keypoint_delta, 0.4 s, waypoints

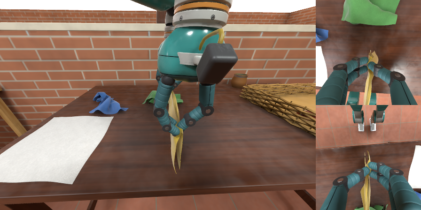R 40 128 155, -5 100 0, -100 -5 -1, 0, tips 0 -5 143, 12 8 145, -12 8 145. L 41 127 361, -4 100 1, 100 4 1, 0, tips 0 7 143, 12 -8 145, -12 -8 145. Base. Head 0 29. Camera 259, 0 48 88, 100 0 0

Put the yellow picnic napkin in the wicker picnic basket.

R353581501578484501580498501t500507497i500495497m500493497 L353580503578484498579497498t500493497i500507497m500507497 B500500500
